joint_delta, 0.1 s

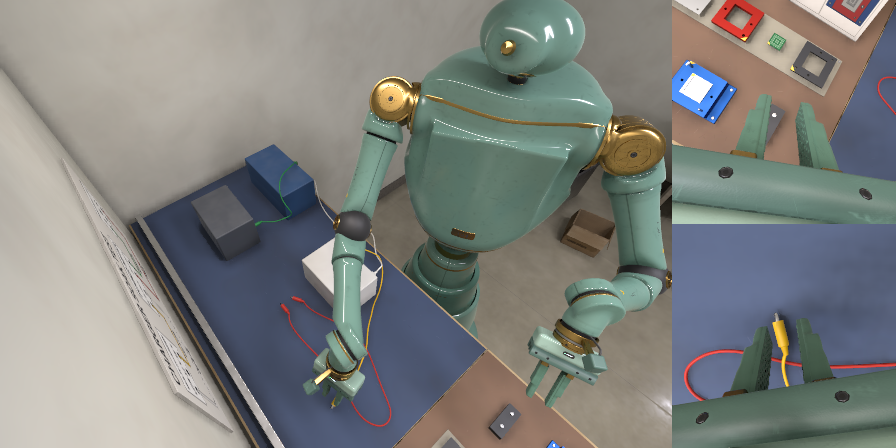R joints 45 7 -31 55 41 -90 63, 600 -195 851, 28 -8 -96, -26 -97 1, 24. L joints 22 32 -26 124 54 -103 62, 485 206 1015, 64 -11 -76, -17 -99 0, 24. Torso joints 419. Base. Camera 794 -73 1778, -58 -26 -77, -37 93 -3

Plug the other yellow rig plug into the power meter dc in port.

R502498501493503502497500 B500500500
